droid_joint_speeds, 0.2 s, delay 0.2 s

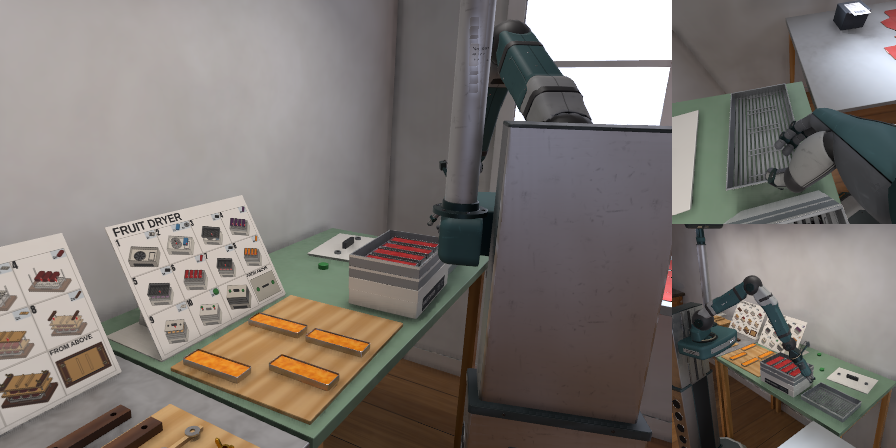R joints -18 49 105 -3 84, 611 221 159, 13 68 -73, 59 -64 -49, 30, tips 15 23 124, 24 68 125, 7 68 125. Torso joints 832. Base. Camera -887 194 548, 94 22 -26, 23 -97 2

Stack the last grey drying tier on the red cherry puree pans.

[0.17, 0.47, -0.92, 1.09, 0.72, 0.80, 0.000, 0.004, 0.000, -0.005, -0.006, -0.001, 0.000, -0.011, -0.001, 0.000, 0.000, 0.000, 0.00]
